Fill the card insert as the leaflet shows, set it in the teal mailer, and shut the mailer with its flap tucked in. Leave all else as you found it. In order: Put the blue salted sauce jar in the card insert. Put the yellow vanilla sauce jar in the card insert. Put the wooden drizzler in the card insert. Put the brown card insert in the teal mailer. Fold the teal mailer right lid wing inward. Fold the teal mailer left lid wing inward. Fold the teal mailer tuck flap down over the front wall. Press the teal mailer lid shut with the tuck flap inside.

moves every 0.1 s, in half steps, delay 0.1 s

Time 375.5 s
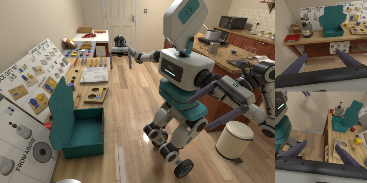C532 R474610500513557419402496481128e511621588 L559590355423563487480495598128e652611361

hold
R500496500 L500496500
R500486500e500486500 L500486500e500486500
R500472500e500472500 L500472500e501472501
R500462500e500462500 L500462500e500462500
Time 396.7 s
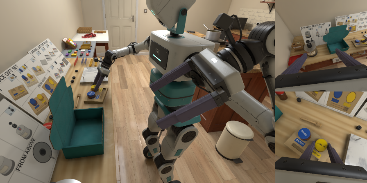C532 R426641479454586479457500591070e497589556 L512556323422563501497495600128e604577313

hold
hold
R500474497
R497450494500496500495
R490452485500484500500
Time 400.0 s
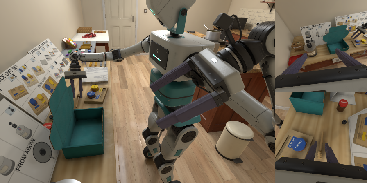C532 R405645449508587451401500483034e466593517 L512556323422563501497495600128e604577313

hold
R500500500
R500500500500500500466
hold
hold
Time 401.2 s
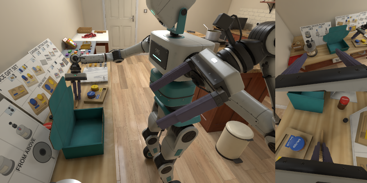C532 R405647449508587451401500483011e466593516 L512556323422563501497495600128e604577313

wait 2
R500476500
R501450501
R510430507500502500500
R523422514
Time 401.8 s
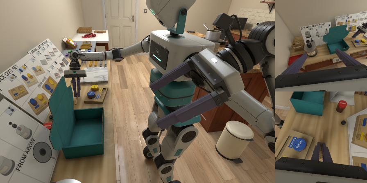C532 R405640450508587451401500483011e465591517 L512556323422563501497495600128e604577313

R541430523500504500500
R558448532500508500500e531502563
R573474540500510497500
R581492543500510497500
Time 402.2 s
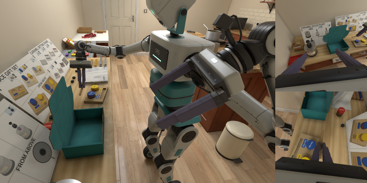C532 R418625457504587451401499490011e472589533 L512556323422563501497495600128e604577313

R581502543500510497500
R581508543500510497500
R577524541500510497500
R568538539500510497500
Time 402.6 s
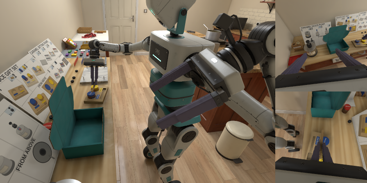C532 R435628466500587452400499499011e487586551 L512556323422563501497495600128e604577313

R551540527499508499500
R531534516500504500500
R514520508
hold
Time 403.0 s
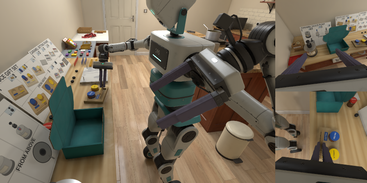C532 R443635470498587451400499502011e495582558 L512556323422563501497495600128e604577313

R501502501
hold
R500504500
R499518501501500499500
R499532501
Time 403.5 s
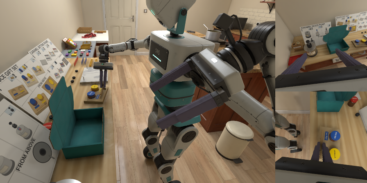C532 R443635470498587451400499502011e495582558 L512556323422563501497495600128e604577313

R500534497
R500526494
R498516493
R500508492500500500511
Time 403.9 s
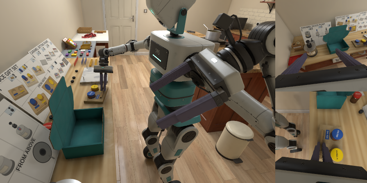C532 R443642470499588452400500502011e495585557 L512556323422563501497495600128e604577313

hold
hold
hold
hold
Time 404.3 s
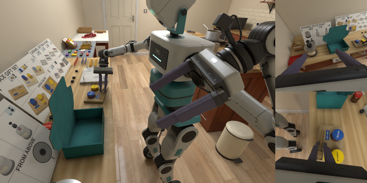C532 R443643469499588452400500502022e495586557 L512556323422563501497495600128e604577313

hold
R500476500
R499450499503500500504
R491438497506500500500
R484442496513500498540
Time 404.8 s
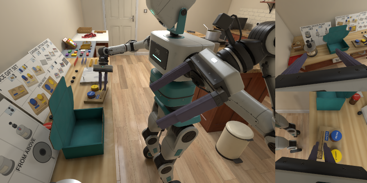C532 R443636469499588453400500502022e492584556 L512556323422563501497495600128e604577313

R476464496521500498540
R470492496527500498540
R466518495530500501540
R466538495530500501540
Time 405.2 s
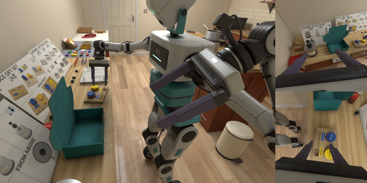C532 R437630468500595469400500502094e480588544 L512556323422563501497495600128e604577313

R476546496523500500525
R487544499513500501500
R496526501
R500508500
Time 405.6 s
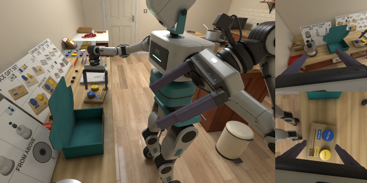C532 R432638467500598482400500503128e476590538 L512556323422563501497495600128e604577313

R500500500500500500500
hold
R500502500
R500514500
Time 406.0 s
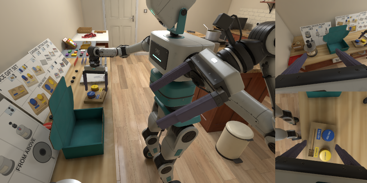C532 R432639467500598483400500502128e476591538 L512556323422563501497495600128e604577313

R500526500500498500500
R500530500
R500526500
R500514500
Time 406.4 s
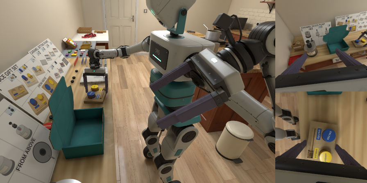C532 R432645467500598483400500502128e477592538 L512556323422563501497495600128e604577313

R500504500
hold
R500500500500500500460
R500500500500500500460
R500500500500500500460
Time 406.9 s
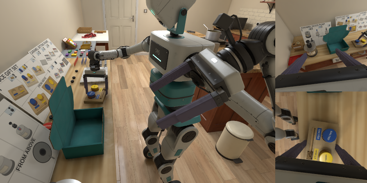C532 R432646467500598483400500502126e478592538 L512556323422563501497495600128e604577313

R500500500500500500490
R500500500500500500490
R500500500500500500490
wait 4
R500484500
R500466500
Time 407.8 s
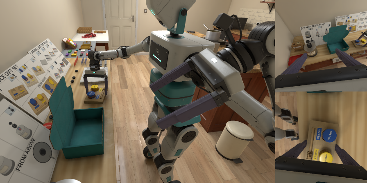C532 R433645467500599483400501502123e477592538 L512556323422563501497495600128e604577313

R499446499
R501434493
R502436469
R506448442500496500500
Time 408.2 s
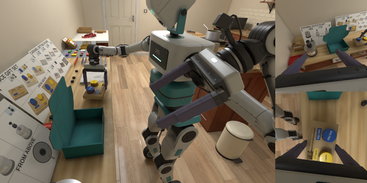C532 R433632465500598483400500502123e473589535 L512556323422563501497495600128e604577313

R510464421500494500500e458484443
R511472408500494500500e455468443
R513476404499494501500e459476433
R514478402499494501500e465480430
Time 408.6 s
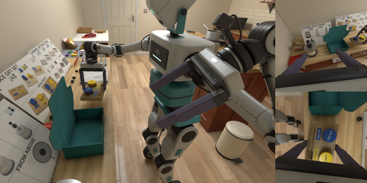C532 R435626445501599483400501497123e464584521 L512556323422563501497495600128e604577313

R513480404499494501500e468474427
R513480404499494501500
R513484404499494501500
R513490404499494501500
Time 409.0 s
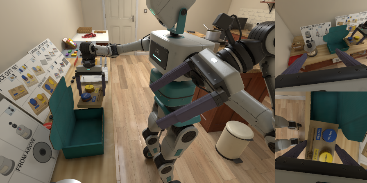C532 R438623426502599484400501493123e459580507 L512556323422563501497495600128e604577313

R514492402499494501500
R514494402499494501500
R513496401497494503500
R513500401497494503500
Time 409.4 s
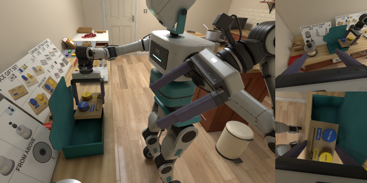C532 R441622404503599484401501488123e457578487 L512556323422563501497495600128e604577313

R513502404499494501500
R511500408499494501500
R510500423499496501500
R506500445
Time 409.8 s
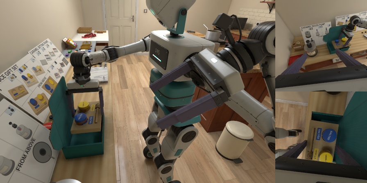C532 R444623381503599484401501484123e462572462 L512556323422563501497495600128e604577313

R502498472497498503500
hold
hold
hold
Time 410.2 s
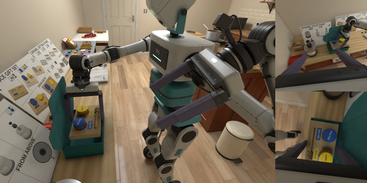C532 R444623378502599483402500483123e463571460 L512556323422563501497495600128e604577313

R487510499499500499500
R476524499500498497500
R482536499
R493542499
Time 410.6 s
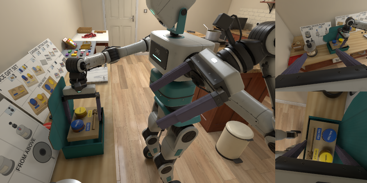C532 R441628377505599483402502482123e464572458 L512556323422563501497495600128e604577313

R500546500
R501546501
R501538501500500497500
R501528501500500494500
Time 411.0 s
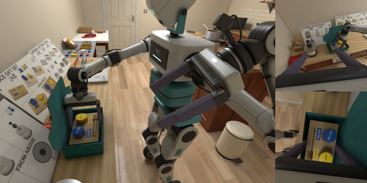C532 R441638378505599484402502482123e466577458 L512556323422563501497495600128e604577313

R503518500500500494500
R503514500501502493500
R503514500501500493500
R503516500501500493510
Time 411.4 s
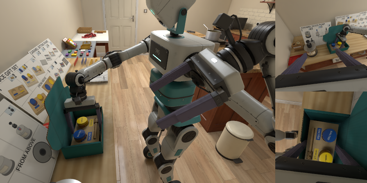C532 R441643378511598484402508482123e467578456 L512556323422563501497495600128e604577313

R503510500500500494503
hold
hold
hold
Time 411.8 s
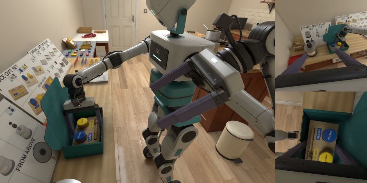C532 R442644378513598484402510482125e468578455 L512556323422563501497495600128e604577313

hold
hold
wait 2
L499500499
L499502496
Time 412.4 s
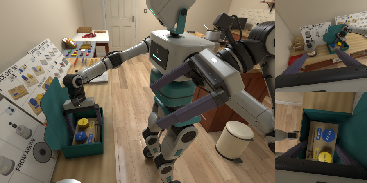C532 R442644378513598484402510482125e468578455 L512556323422563501497495600128e604577313

L497502494503502500500
L496504493504504501500e494510500
L494504492503504503500e487514499
L491506489503504503500e487514499
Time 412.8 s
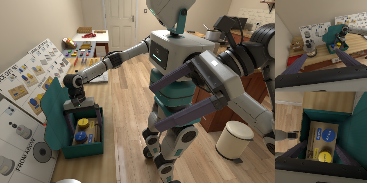C532 R442644378513598484402510482125e468578455 L511556321421562504499493600128e603579313

L490508487504506501500e490512499
L488510486504506501500e487514499
L486512483504508501500e483516497
L483514483506508503500e482518499
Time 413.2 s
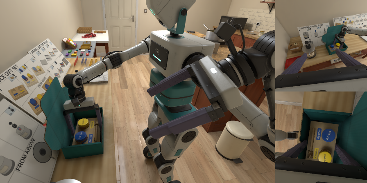C532 R442644378513598484402510482125e468578455 L508559318421561510505489599128e600582312

L480516483506510503500e479520499
L476518485506512503500e475520498
L473522488506512503500e475520498
L469524489506512503500e470520496
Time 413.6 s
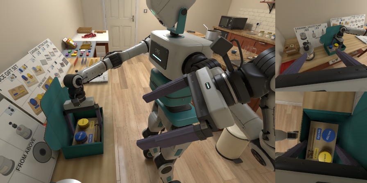C532 R442644378513598484402510482125e468578455 L502563315421558520514485598128e595587312

L464526491504514501500e463520495
L459528494504516501500e460518495
L455530498503518503500e459518496
L453532502503520503500e456518496
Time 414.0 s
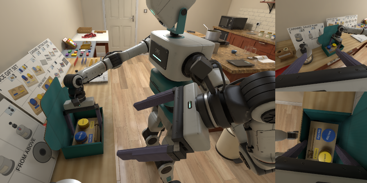C532 R442644378513598484402510482125e468578455 L495568313424557531525481595128e589590311

L449532506501520501500e453514496
L445534511499520501500e450512497
L444534515497522503500e448510497
L444534521496522501500e448504497
